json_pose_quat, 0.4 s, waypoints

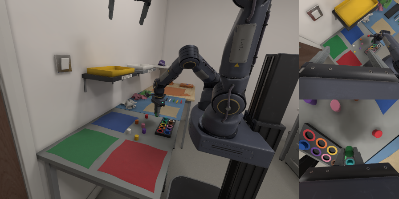R 407 -131 78, 0 0 -100, 70 -71 0, 24. L 476 245 606, 40 -41 -82, -70 -71 0, 110. Base. Camera 201 780 480, 27 -91 -31, -95 -31 8
{"right": {"position": [0.407, -0.131, 0.078], "rotation": [0.001, -0.925, -0.380, -0.001], "gripper": 0.024}, "left": {"position": [0.476, 0.245, 0.606], "rotation": [0.116, 0.882, -0.363, 0.277], "gripper": 0.110}, "base": [0.000, 0.000, 0.000]}

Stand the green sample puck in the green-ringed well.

{"right": {"position": [0.347, -0.142, 0.061], "rotation": [0.000, -0.925, -0.380, -0.001], "gripper": 0.019}, "left": {"position": [0.476, 0.245, 0.605], "rotation": [0.115, 0.882, -0.363, 0.277]}}
